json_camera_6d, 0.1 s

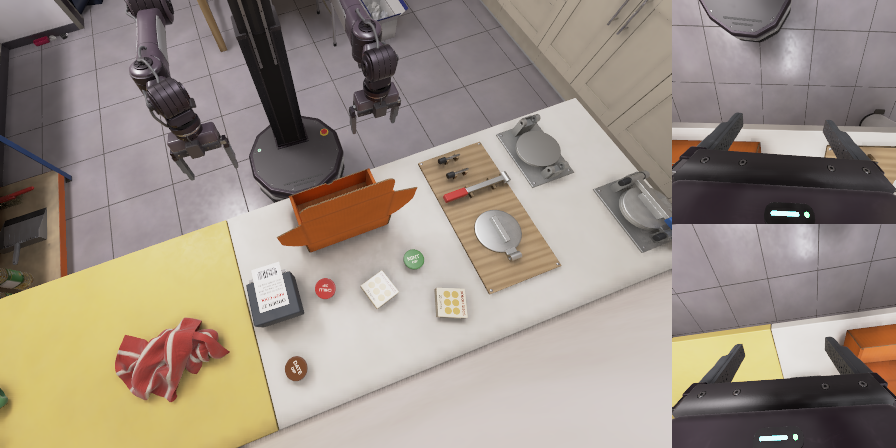R -332 -149 807, 12 57 81, 96 -28 6, 110. L 110 -297 887, 5 35 93, 96 -28 6, 110. Base. Camera 847, -5 -35 -93
{"right": {"position": [-0.332, -0.149, 0.807], "rotation": [-0.264, -0.769, 0.582, 0.957, -0.283, 0.060], "gripper": 0.110}, "left": {"position": [0.110, -0.297, 0.887], "rotation": [-0.285, -0.892, 0.350, 0.957, -0.284, 0.056], "gripper": 0.110}, "base": [0.000, 0.000, 0.000]}

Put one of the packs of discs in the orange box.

{"right": {"position": [-0.332, -0.149, 0.807], "rotation": [-0.264, -0.769, 0.582, 0.957, -0.283, 0.060], "gripper": 0.110}, "left": {"position": [0.117, -0.290, 0.884], "rotation": [-0.279, -0.882, 0.381, 0.957, -0.288, 0.035], "gripper": 0.110}, "base": [0.000, 0.000, 0.000]}
